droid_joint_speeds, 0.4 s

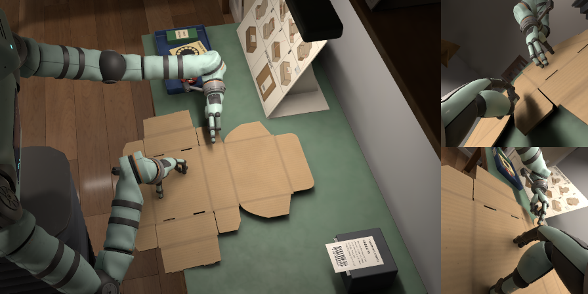R joints 40 23 -44 116 47 -91 47, 448 6 815, 15 0 -99, 70 71 10, 80, tips 12 -7 104, 18 85 106, 3 86 105. L joints 59 28 -17 40 136 -105 -60, 593 145 821, -2 -49 -87, 4 87 -49, 0, tips 27 -65 80, 24 -92 101, 5 -34 54. Torso joints 206. Base. Camera 399 -1007 2095, 12 65 -75, 98 -19 -1

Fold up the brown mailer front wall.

[0.15, -0.07, -0.07, -0.10, 0.16, -0.36, 0.14, 0.05, 0.001, 0.002, 0.001, 0.000, 0.000, 0.000, 0.000, 0.000, 0.000, -0.34, 0.13, 0.01, 0.71, -0.03, 0.16, 0.26, 1.00, 0.000, 0.000, 0.000, 0.000, 0.000, 0.000, 0.000, 0.000, 0.000, 0.000, 0.000, 0.000, 0.000]
